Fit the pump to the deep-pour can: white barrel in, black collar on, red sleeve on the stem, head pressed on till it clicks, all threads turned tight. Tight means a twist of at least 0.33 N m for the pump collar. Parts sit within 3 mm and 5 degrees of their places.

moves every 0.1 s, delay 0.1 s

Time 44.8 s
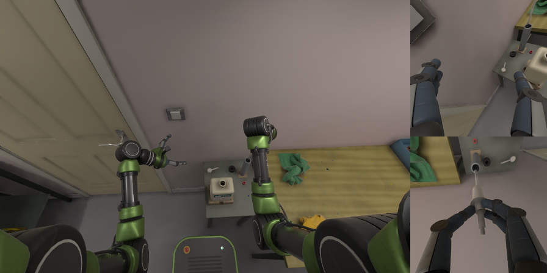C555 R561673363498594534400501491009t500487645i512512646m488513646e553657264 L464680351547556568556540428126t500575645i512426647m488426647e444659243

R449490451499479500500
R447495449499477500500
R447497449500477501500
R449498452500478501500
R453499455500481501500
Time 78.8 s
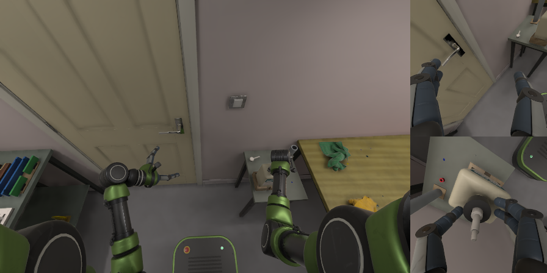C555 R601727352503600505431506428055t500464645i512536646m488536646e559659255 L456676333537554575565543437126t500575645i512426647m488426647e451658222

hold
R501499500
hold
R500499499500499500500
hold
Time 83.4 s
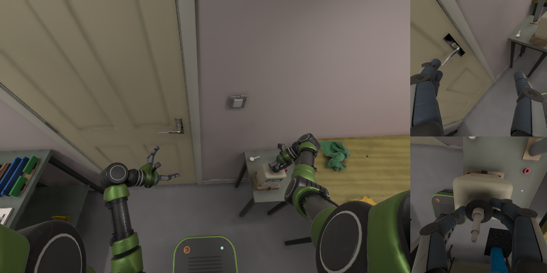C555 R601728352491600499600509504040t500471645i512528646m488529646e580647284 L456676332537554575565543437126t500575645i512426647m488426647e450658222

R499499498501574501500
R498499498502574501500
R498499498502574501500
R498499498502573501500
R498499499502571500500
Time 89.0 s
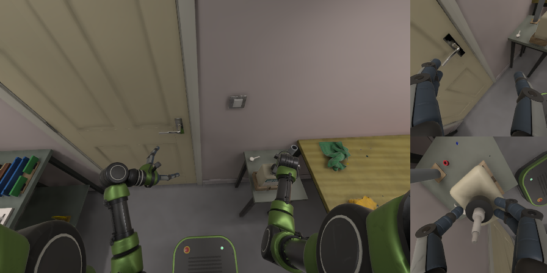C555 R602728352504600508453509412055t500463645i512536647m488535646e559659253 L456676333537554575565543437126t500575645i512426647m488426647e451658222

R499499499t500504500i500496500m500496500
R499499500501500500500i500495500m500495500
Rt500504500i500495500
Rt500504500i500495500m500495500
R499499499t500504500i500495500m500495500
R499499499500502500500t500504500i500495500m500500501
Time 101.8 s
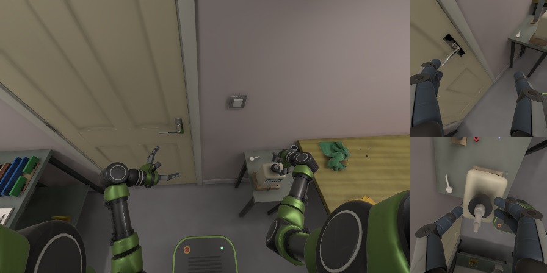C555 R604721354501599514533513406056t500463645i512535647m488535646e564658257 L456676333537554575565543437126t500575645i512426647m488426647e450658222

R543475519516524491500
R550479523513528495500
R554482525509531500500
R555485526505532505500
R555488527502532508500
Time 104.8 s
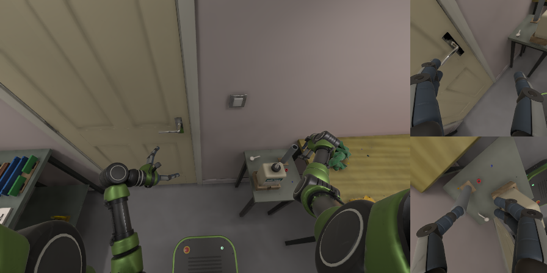C555 R642720373494600503455500411055t500463646i512535647m488535646e588641289 L456676333537554575565543437126t500575645i512426647m488426647e450658222

R499531499e502525503 L499532499e500528500
R499531499e502525503 L499532499e500528500
R500529499e501526502 L499530499e500528500
R500528499e501527501 L499528499e500528501
R499526499e500528501 L499526499e500528501
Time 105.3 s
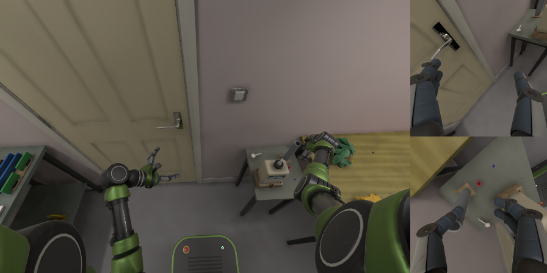C555 R642722373494600503455500411055t500463646i512535647m488535646e589642289 L456678333537554575565543437126t500575645i512426647m488426647e450659221

R499526499e500527501 L499527499e500528501
R499525499e500527501 L499526499e500528501
R499526499e500527501 L499527499e500528501
R499525499e500527501 L499526499e500528501
R499526499e500527501 L499527499e500528501
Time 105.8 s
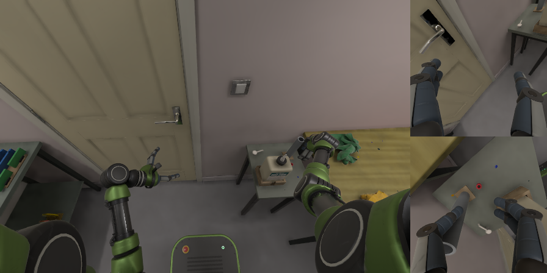C555 R642722373494600503455500411055t500463646i512535647m488535646e589641289 L456678333537554575565543437126t500575645i512426647m488426647e450658221

R499526499e500527501 L499527499e500528501
R499526499e501527501 L499527499e500528501
R499526499e501527501 L499527499e500528501
R499526499e501527501 L499527499e500528501
R499526499e501527501 L499527499e500528501
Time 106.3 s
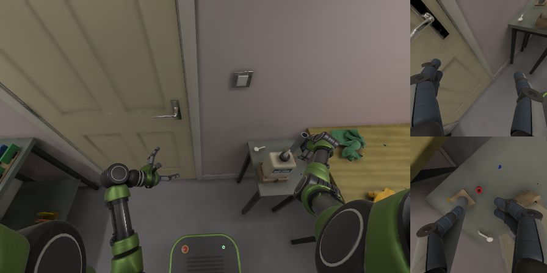C555 R642722373494600503455500411055t500463646i512535647m488535646e589641289 L456678333537554575565543437126t500575645i512426647m488426647e450658222

R500526499e501527501 L499527499e500528501
R500526499e501527501 L499527499e500528501
R500524499e500528500 L499525499e500528501
R499520499e499529499 L499521499e499528502
R499514499e499524499 L499515499e499523502
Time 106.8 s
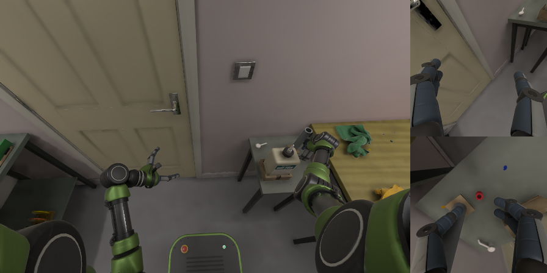C555 R642721373494600503455500411055t500463646i512535647m488535646e589640289 L456678333537554575565543437126t500575645i512426647m488426647e450658222

R499508499
R499503499
hold
hold
R499508499t500505500i500496500m500496500
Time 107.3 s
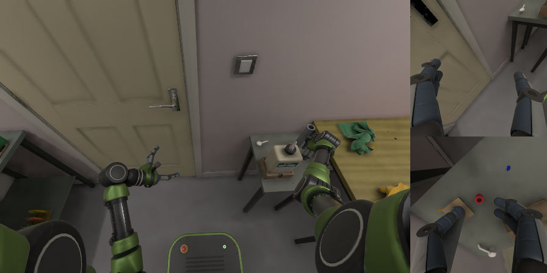C555 R642720373494600503455500411055t500463646i512535647m488535646e588641288 L456676333537554575565543437126t500575645i512426647m488426647e450658222

R499516500t500512500i500488500m500488500
R499524500t500512500i500488500
R500525500t500513500i500488500m500488500
R500521500t500503499i500498500m500499500
R500515499t500506498i500495499m500496499
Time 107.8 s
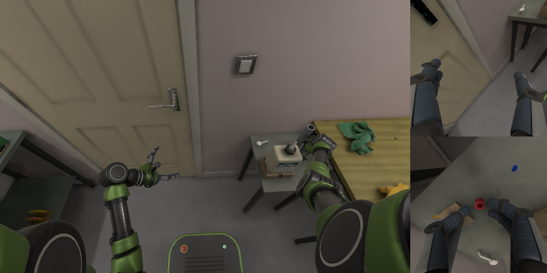C555 R642727374494600503455500411029t500477646i512523647m488523647e590639291 L456676333537554575565543437126t500575645i512426647m488426647e450658222

R499507499500501500500t500501500i500499500m500499500
Rt500505499i500496499m500497499
R499500499t500507498i500495499m500495499
Rt500509497i500493498m500493498
Rt500507498
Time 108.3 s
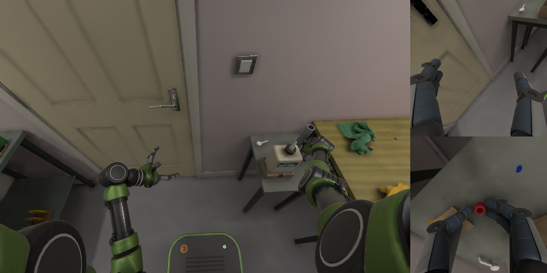C555 R642730374494600503455500411018t500484644i512518646m488519645e592636294 L456676333537554575565543437126t500575645i512426647m488426647e450658222

Rt500505499i500495499m500495499
hold
Rt500503499
R499495499t500504499i500496499m500496499
R499489499
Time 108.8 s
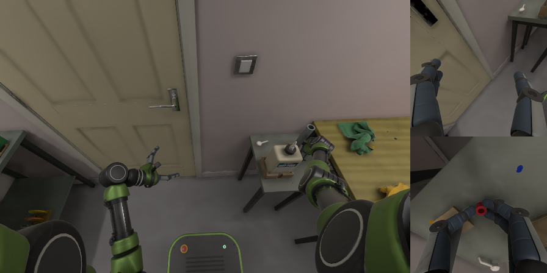C555 R642730374494600503455500411011t500488643i512515645m488516645e592636294 L456676333537554575565543437126t500575645i512426647m488426647e450658222

R499478499
R499465499m500496499
R499451499t500505498
R499439499
R499431498501499499500
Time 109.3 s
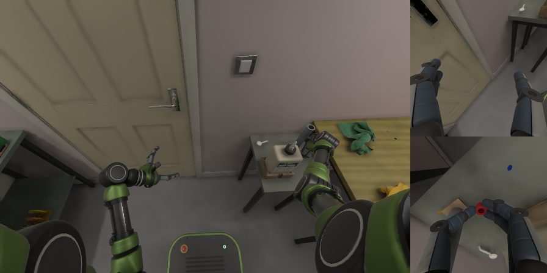C555 R642716374494600503455500411010t500488643i512514645m488516645e588642288 L456676333537554575565543437126t500575645i512426647m488426647e450658222

R499428498504499497500i500496499
R499429497509497492500m500495499
R498432497515495486500t500504499
R497432496520492480500
R496430496521489477500
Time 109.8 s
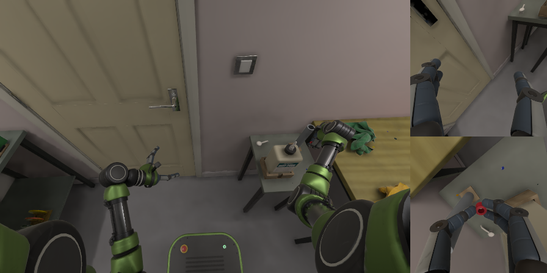C555 R643688374506598517460518410010t500488643i512514645m488515645e581648279 L456676333537554575565543437126t500575645i512426647m488426647e450658222

R491429493519487477500
R483431490515485480500t500506498i500496499
R471438484510483485500
R458447479504482489500
R449455474500482492500
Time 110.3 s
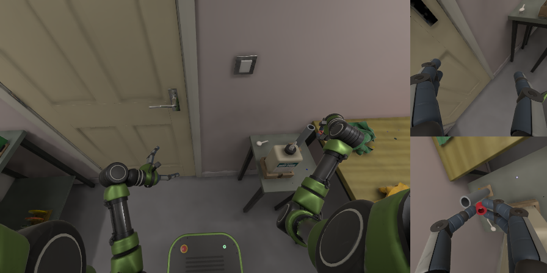C555 R635662370524589539487543411010t500488643i512514645m488515646e573654268 L456676333537554575565543437126t500575645i512426647m488426647e450658222

R444459472497481495500
R442461472493481499500
R442461472488481503500
R444466474482482508500
R447475475476484512500 L500500499
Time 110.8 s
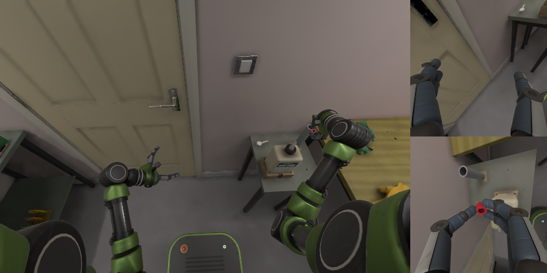C555 R615648360518591537509536407010t500488643i512514645m488515646e569656265 L456676333537554575565543437126t500575645i512426647m488426647e450658222

R457493480472486515500
R473515487471488516500
R486527494475491514500
R495527498483495510500
R498520499491497505500
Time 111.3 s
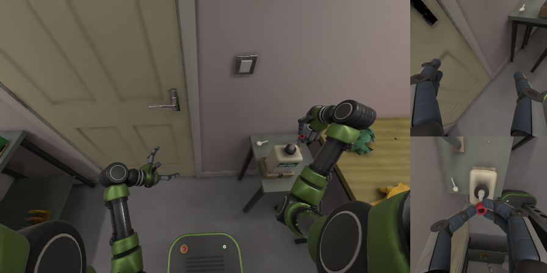C555 R601651353495600502522503403010t500488643i512514645m488515646e575651277 L456676333537554575565543437126t500575645i512426647m488426647e450658222

R499514499496499502500
R500509499
hold
hold
hold
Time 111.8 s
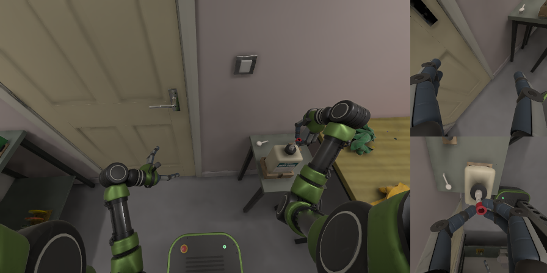C555 R601655353493600499523500403010t500488643i512514645m488515646e575651277 L456676333537554575565543437126t500575645i512426647m488426647e451658222

hold
R499503501498500500500
R498506503497500500500
R498508503497500500500
R499508502
R499508501
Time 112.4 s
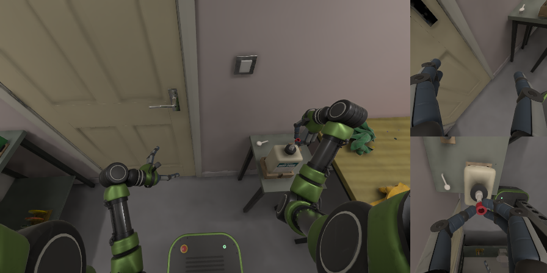C555 R601657354493600496523497403010t500488643i512514645m488515646e574651278 L456676333537554575565543437126t500575645i512426647m488426647e450658222

R499508500
R499508499
R500507499
R500505499
Ri500495499m500494498
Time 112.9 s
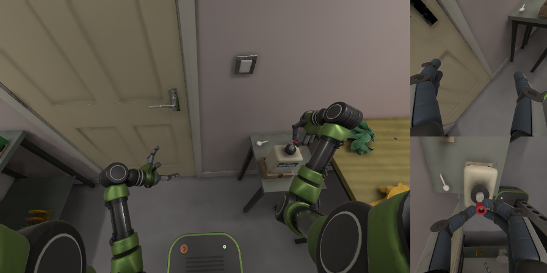C555 R601660354493600496523497403010t500488643i512514645m488515646e574652276 L456676333537554575565543437126t500575645i512426647m488426647e450658222

hold
hold
hold
R499503499
R499508499
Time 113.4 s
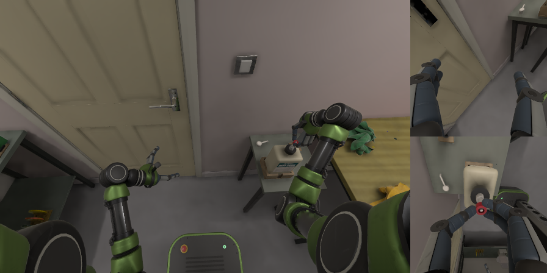C555 R601661354493600496523497403009t500488643i512514646m488515646e574652276 L456676333537554575565543437126t500575645i512426647m488426647e450658222

R499512499
R499513499
R499512499
R499511499
R499508499
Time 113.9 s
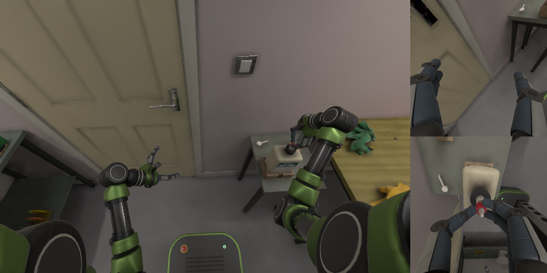C555 R601666354493600496523497403009t500488643i512514646m488515646e572653274 L456676333537554575565543437126t500575645i512426647m488426647e450658222

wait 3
Rt500504499i500496499m500495499
Rt500501500i500499500m500498500
Rt500499500i500501500m500501500
Rt500498500i500502500m500502500
Rt500497500i500503500m500503500
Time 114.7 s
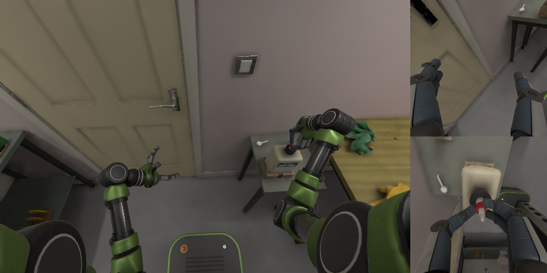C555 R601667354493600496523497403012t500487644i512515646m488516646e572653273 L456676333537554575565543437126t500575645i512426647m488426647e450658222

Rt500496500i500504500m500504500
R500499499t500486501i500514500m500513500
Rt500485501m500511500
Rt500488501
Rm500504500
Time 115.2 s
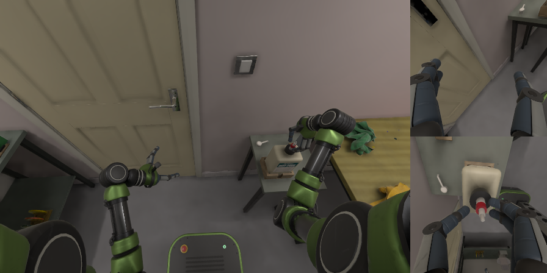C555 R601667354493600496523497403040t500472645i512529646m488528646e572653273 L456676333537554575565543437126t500575645i512426647m488426647e450658222

Rt500497500
hold
Rt500499500
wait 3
R499498499
R499492499
R499484499
R499471501
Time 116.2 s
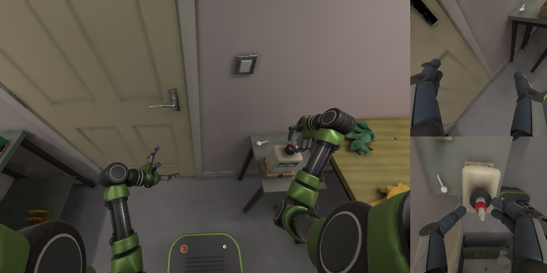C555 R601666354493600496523497403044t500469645i512530646m488530646e572653273 L456676333537554575565543437126t500575645i512426647m488426647e450658222

R498460503501500499500
R495452510507500496500
R491450519515500493500
R484463532523501490500
R479481543529501489500
